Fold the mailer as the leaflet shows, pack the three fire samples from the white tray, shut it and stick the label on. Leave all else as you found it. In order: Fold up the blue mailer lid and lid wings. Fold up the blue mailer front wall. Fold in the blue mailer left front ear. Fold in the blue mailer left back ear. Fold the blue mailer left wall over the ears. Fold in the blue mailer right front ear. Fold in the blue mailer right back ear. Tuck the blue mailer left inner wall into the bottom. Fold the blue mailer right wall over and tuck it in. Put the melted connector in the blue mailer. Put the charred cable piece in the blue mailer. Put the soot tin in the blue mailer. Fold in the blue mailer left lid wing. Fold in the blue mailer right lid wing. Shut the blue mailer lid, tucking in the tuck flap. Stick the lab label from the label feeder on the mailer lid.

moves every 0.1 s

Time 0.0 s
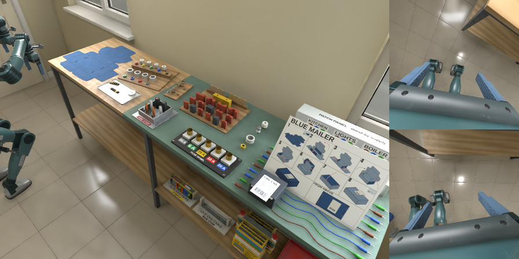C543 R248724625500600500589500454110e260685553 L185721678500600499589500454110e113678697

hold
R500498500 L500498500
R500492500e500492500 L500492500e500492500
R500485500e500484500 L500485500e500484500
R500479500e500479500 L500478500e500479500
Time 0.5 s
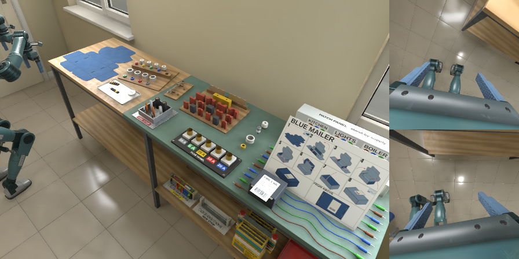C543 R248719625500600500589500454110e260682553 L185717678500600499589500454110e113674697

R500474500e500477501 L500474500e500477499
R500474500e500477501 L500474500e500477499
R500478500e500479500 L500478500e500479500
R500480500e500480500 L500481500e500480500
R500481500e500480500 L500481500e500480500
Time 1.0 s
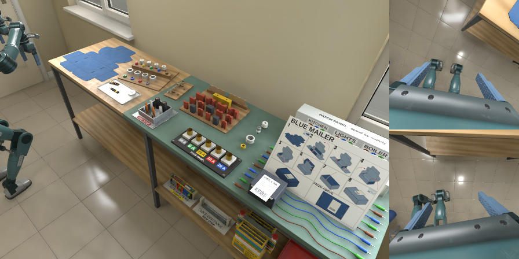C543 R248707625500600501589501454110e260670553 L185704678500600499589500454110e113662697

R500481500e500480500 L500481500e500480500
R500481500e500480500 L500480500e500480500
R500481500e500481500 L500481500e500481500
R500481500e500481500 L500481500e500481500
R500482500e500481500 L500483500e500482501
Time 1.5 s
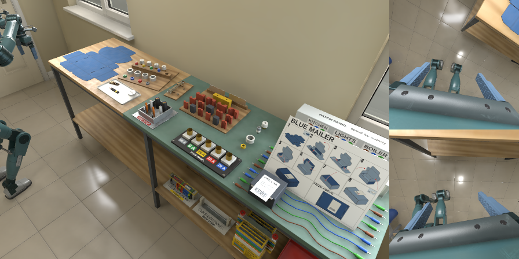C543 R248696625500600500589501454110e260660553 L185694678500600499589500454110e113652697

R500487500e500483499 L500487500e500483501
hold
hold
hold
hold
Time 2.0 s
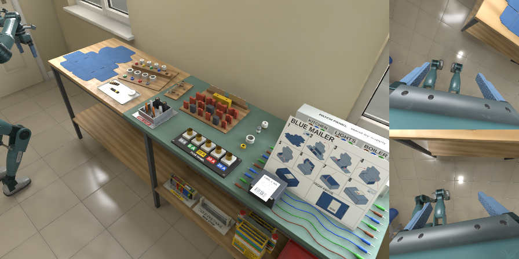C543 R248694625500600500589501454110e260656553 L185692678500600499589500454110e113648697

hold
R500499500
B501497498
B503493496
B506488493
B509483490
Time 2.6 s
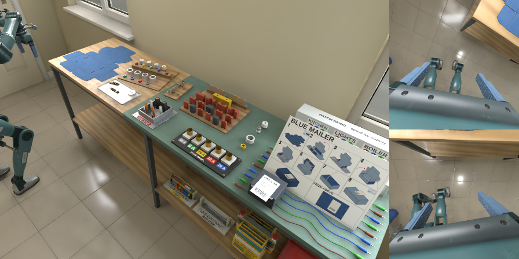C543 R251694623500600500588500453110e262655551 L188691677500600499588500453110e117648697

B511478487
B512474485
B513471482
B515468480
B516465479
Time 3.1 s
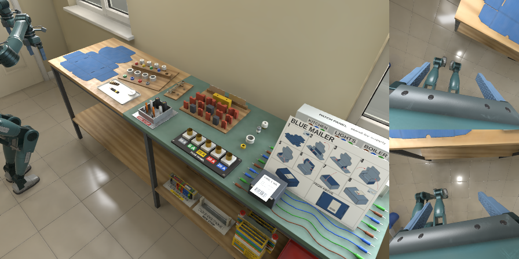C543 R268694615500600500585500447110e275655543 L209691673500600499585500448110e139648697

B517463479
B517462478
B518462477
B518463477
B517464478
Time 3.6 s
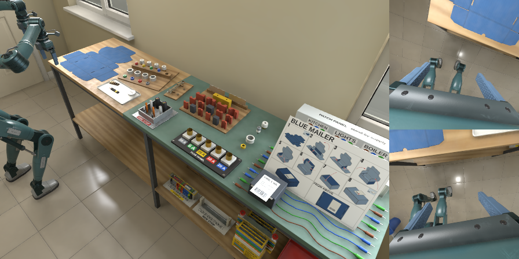C543 R292694602500600501580501440110e293656529 L238691665500600499581500441110e170648694

B516465479
B515467481
B514470482
B512474484
B510478487
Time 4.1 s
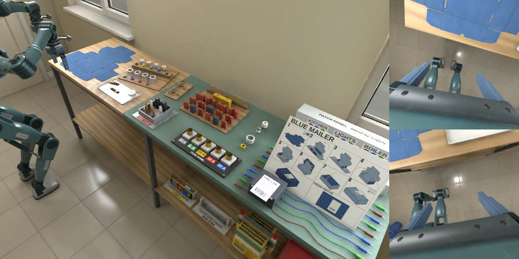C543 R311694590500600501576501435110e307656517 L262691656499600500576500435110e196648690

B508483490
B506487492
B504492495
hold
hold
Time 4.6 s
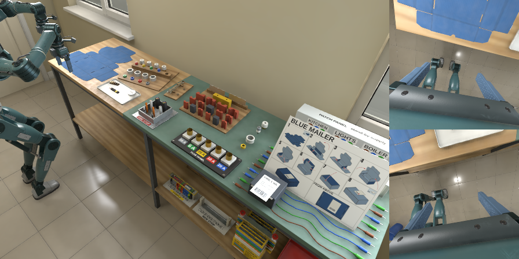C543 R318694585500600501574501433110e311656512 L270691652499600500574500433110e205648688

L499501504500500499497
L500507520503500498500
L501513537505500496496
L501516547506500494500
L501517549507500494497
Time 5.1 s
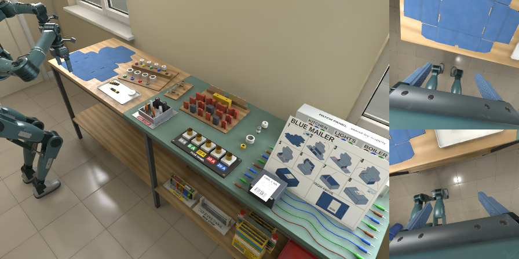C543 R318694585500600500574501433110e311656512 L270696665505600505574500433103e199651693

L501517548507500494500
L501517547507499494497
L501517548506499494500e481508511
L501516548507500495496
L500516548507500495500
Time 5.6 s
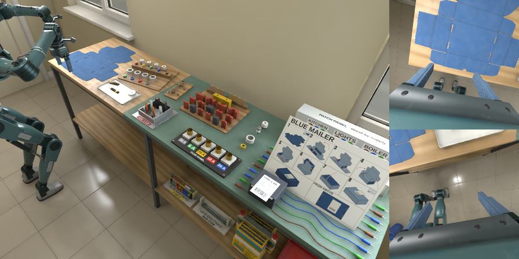C543 R318694585500600501574501433110e311655512 L270705691515597517575500434093e189656699

L500517547507500494497
L501516548507500494500
L501516547507500494497
L501516547507500494500
L500517547507500494496e490509504
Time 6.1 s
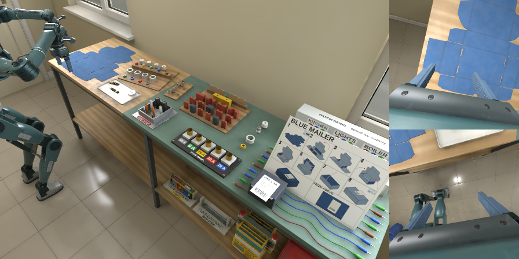C543 R318694585500600501574501433110e311655512 L271714716526592529575500434087e182663703

L500517547507500494500
L501515547507500494497
L501516547506500494500
L501515544506500495500
L500509528504499496500
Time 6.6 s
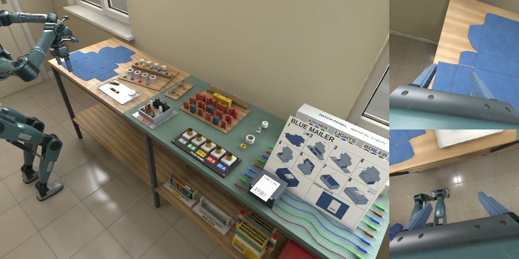C543 R318694585500600501574500433110e311656512 L271723741534585539575500434080e179669704

hold
L500500500501500500500
hold
hold
R499500501500501501500
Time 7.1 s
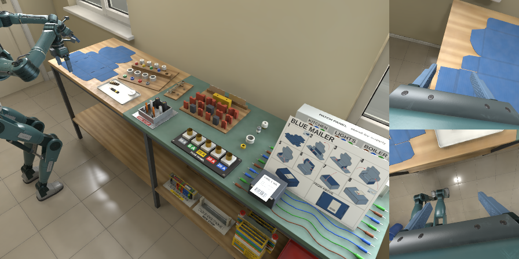C543 R318694585500600500574501433110e311656512 L271724743535584541575500434080e179670704

R498501504501502502500
R497502508503505503500
R495503511504508505500
R492504515505511507500
R490504520506514510500
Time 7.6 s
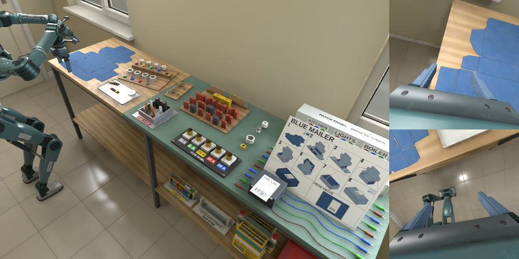C543 R315695590493600506566510425110e312655513 L271724743535584541575500434080e179670704

R489504524507517512500
R488503528507521515500
R487502532507524517500
R487501535506527520500
R487499539505530523500
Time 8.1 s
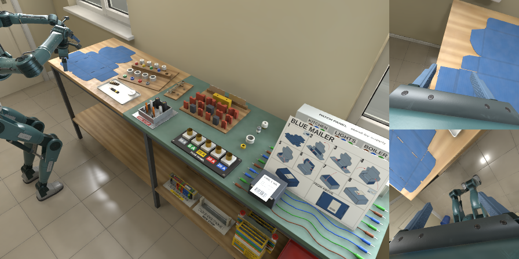C543 R309696605471592525525533409110e314654518 L271724743535584541575500434080e179670704

R490497542505533526500
R493495545503536529500
R497493548502539532500
R501483554503540535500
R504465561507539538500
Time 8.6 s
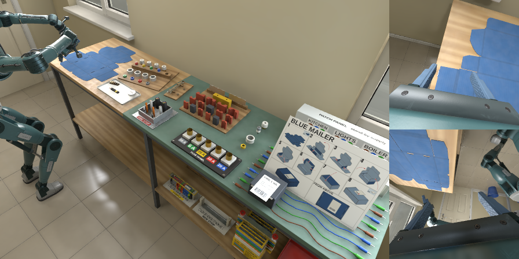C543 R306692630453568557446529421110e317653526 L271724743535584541575500434080e179670704

R509452565509539541500
R517447564509539544500
R526448559508538548500
R535452553508537552500
R543458547507536555500
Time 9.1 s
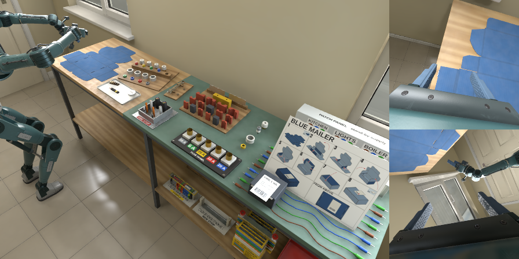C543 R316667662470522593408467478110e320653538 L271724743535584541575500434080e179670704

R549468539507535557500
R552480532507534558500
R554493525506533559500
R552506518506531558500
R547518512506531557500e503511523
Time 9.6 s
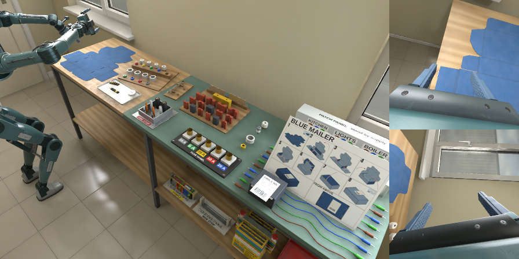C543 R343659678520504598484402507110e322656551 L271724743535584541575500434080e179670704

R541530506505531555500e502511523
R533538501505530553500e501510521
R524545497504530550500
R515548493502529546500
R506550491500527543500
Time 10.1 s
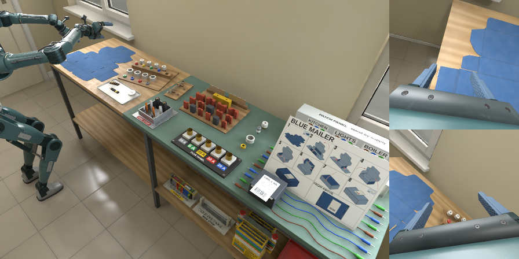C543 R359680679553535578571431483110e323661562 L271724743535584541575500434080e179670704

R499549489499526539500
R493546488497524535500
R488542487496522532500
R485537488496520528500
R483532489495517524500
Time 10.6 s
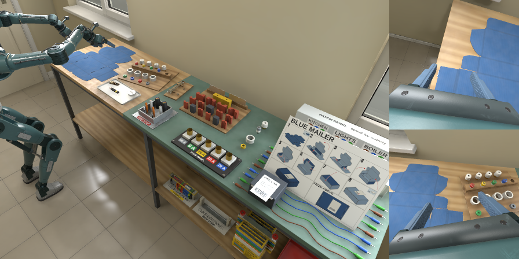C543 R355704672547571553584482449110e322667569 L271724743535584541575500434080e179670704

R484525490495514519500
R486520491496511515500
R489514494497508511500
R492509496498505508500
R495505498
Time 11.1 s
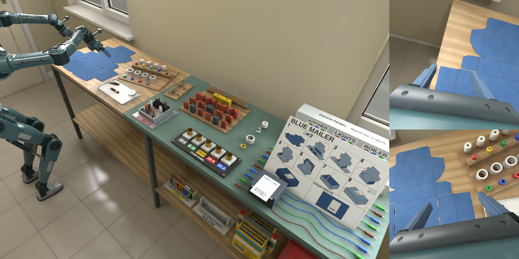C543 R348713669535585540576500435110e321669572 L271724743535584541575500434080e179670704

R499502499499501501500
hold
hold
hold
hold
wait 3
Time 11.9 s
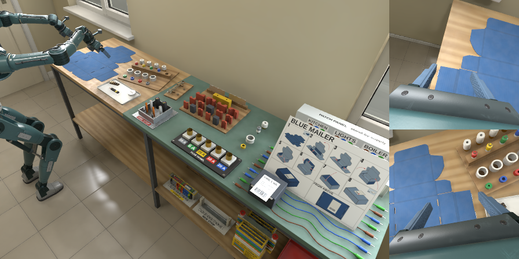C543 R348714668534586539575500434110e321669573 L271724743535584541575500434080e179670704

R504507502500500500485 L504506503500500500485
R507514505501500500470 L507512506500500499470
R509518507 L509515507
R508517508501500499465 L508514507500500500464
R508516508 L508513507
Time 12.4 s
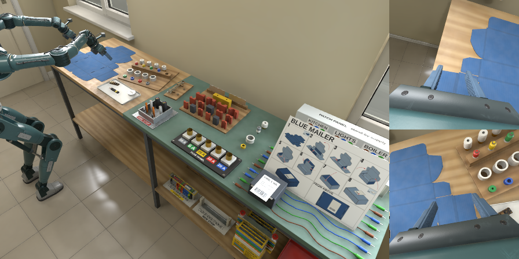C543 R351721671535585540575500434078e320673575 L275730746536584541575500434049e183673703

R508517507500500500468 L508514507501501500468
R508517507501500500500 L508515507
R508516507501500499472 L508515507501500499473
R508517507 L508516507
R508517507500501500475 L508517507500500500482
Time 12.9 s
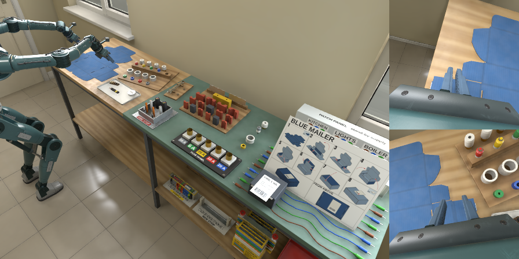C543 R356730675535584540575500434033e319677580 L279739750537584541575500434004e190678700

R508517508501500500500 L508523506
R508517508501500499480 L506525506501500500500
R508519508 L503518503
R508520507501500499487 L501506501
R507524507
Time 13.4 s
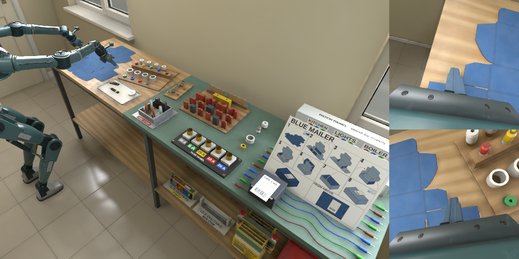C543 R360741679536584541575500434000e315683586 L281747752536583541575500434000e196684696

R506528506 L500500500
R503523504 L500504501
R501514501 L500507501
R500509500 L500509500e503501498
R500508500 L500509499
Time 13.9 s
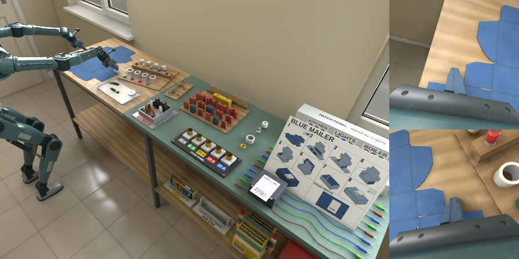C543 R361749680537583541575500434000e312688591 L281750751537583542575500434000e197685696

R500508500
L501503501
hold
hold
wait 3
L502502501
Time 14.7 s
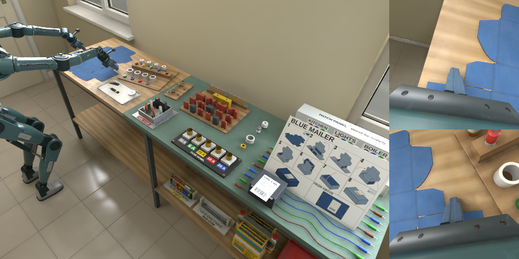C543 R361749680537583542575500434000e312689591 L281751751537583542575500434000e197685695

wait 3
L501502501
L501503501
L501504501
L501505500
hold
hold
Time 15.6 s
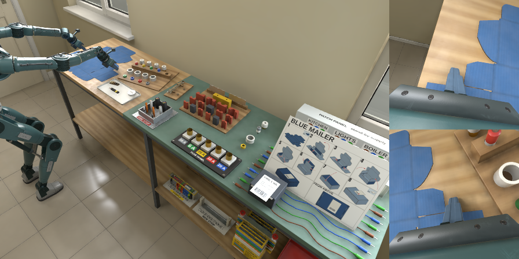C543 R361749680537583542575500434000e311689591 L282751752537583542575500434000e198686695

R496505495 L496505495
R491503489 L491505489
R485503483e513496476 L485505483
R480503480e513495474 L480506480
R477503478e513495474 L476506478
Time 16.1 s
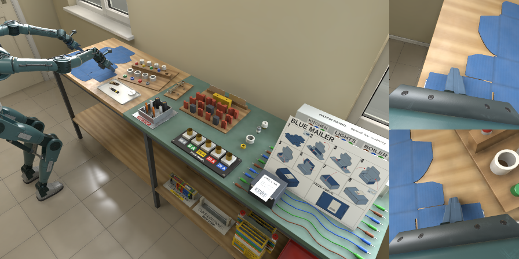C543 R355749674537583542575500434000e316687582 L276751746538582543575500434000e188684700

R474503476 L473507476
R472503474 L471507474498500502500
R470503473 L468508472e469494508
R470502472 L468508472
R470502471 L468509471498500502500
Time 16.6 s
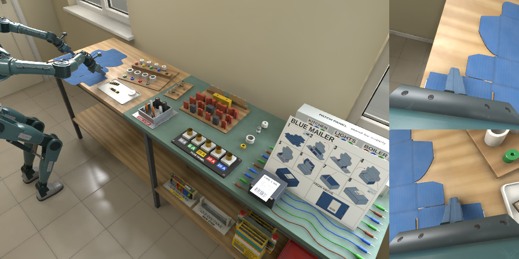C543 R341749661537583542575500434000e321686567 L262750733538582543575500434000e172680705

R471502473 L468509471
R473502476e502498482 L469509473
R477502479e502496483 L473510476
R480502482 L477510480
R487502488 L483510486
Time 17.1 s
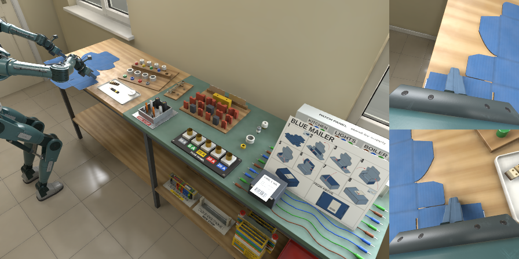C543 R329749650537583542575500434000e323685557 L250750722538582543575500434000e159680705

R494501495 L489509492
R500496500499501501500 L495503497
R500488503499501501514 L499495502497500502510
R489480504500500500500 L505482513497501499506
R475478503500499500528 L511470521496501494507
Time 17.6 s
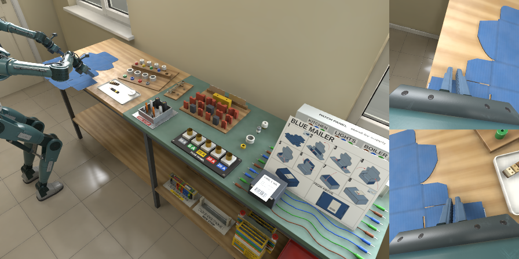C543 R325744650537583541575500434012e323684556 L251745724539583540574497433005e157678705

R468482504501496499500 L512475519493502490500
R468488505503493499526 L512485513491503486511
R468494506504490498500 L511491509490503484500e488500499
R468498507505488498522 L510492507490503484505
R467500508506487498500e499503503 L510492507490504484500
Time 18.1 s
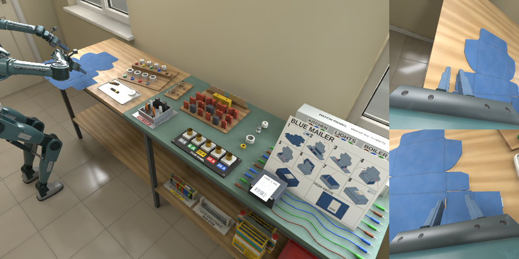C543 R308739653531579552584502446056e323684558 L257738730561575523566467433018e152677705

R467501508506487498519e500503502 L510494506490504484506
R468500508506487498500 L510494506490503484500
R468501507505486498519 L509495506490503485505
R468500507506486497500 L510495506490503485500
R468500507506487497519 L510496505490503484505
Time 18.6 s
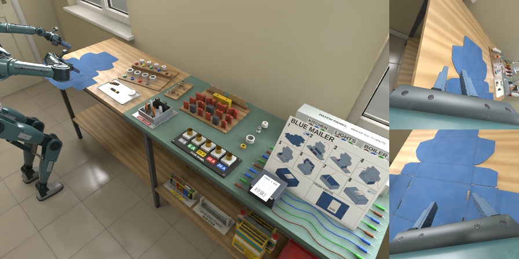C543 R290739657520572567595502469088e322687560 L262734734582557506548438438033e149684704

R468501508506487498500 L510496504490503484500
R470502508505487498513e498505508 L510495504490504485505
R474510506504489498500 L511495504490504485500
R482517504503492499500 L510495504490503484506
R491514502502496500500 L510495504490503484500
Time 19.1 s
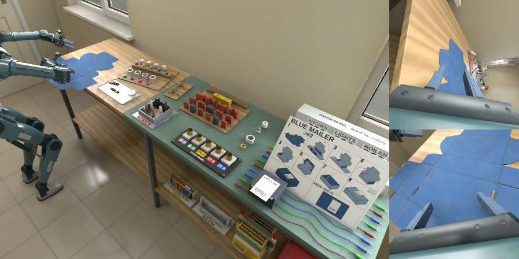C543 R277744661509566574599500488106e320692564 L267732736595531492524417450045e153701700

R497505500 L511494504490504484505
L512494504490504484500e529528486
L510496504491503485500e531526485
L506499502494502491500e520515490
Le507504497
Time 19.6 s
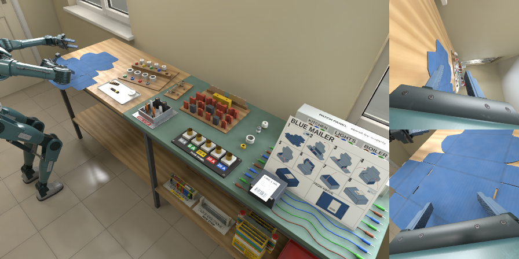C543 R277744660509566575599500488106e320693564 L271730739598507484501407463050e166713694

hold
hold
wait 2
L500499500
hold
L500499500
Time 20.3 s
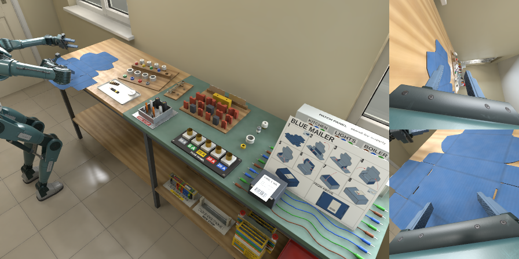C543 R277744660509566575599500488106e320693564 L271729739599507484501407462050e166713694

hold
hold
hold
R502508500500501500500
R504515500501502499500 L501500500
R503512500504501497500 L502500500
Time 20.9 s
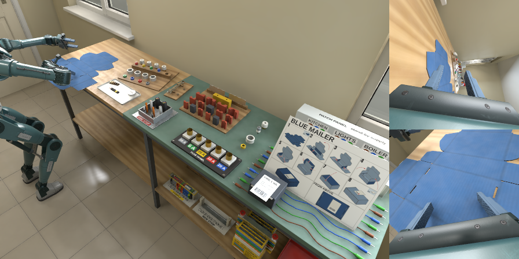C543 R278748660510565575599500487106e319696563 L271729739599507485501407462050e166713694

R500504500507500494500 L503500500
R499501499508500492500 L503500500500501500500
R499501499508500492500
R500501499509501492500e495511497 L503500499
R501501499509501491500
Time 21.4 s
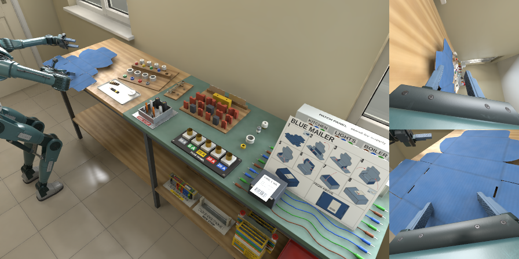C543 R278748660518552584598489486106e317702560 L273729738598507484501407463050e168712694

R500501500508500491500 L503499500
R500502500507500492500 L504500500
R500501500505500495500 L512500498500501500500
L520501497
L525502495
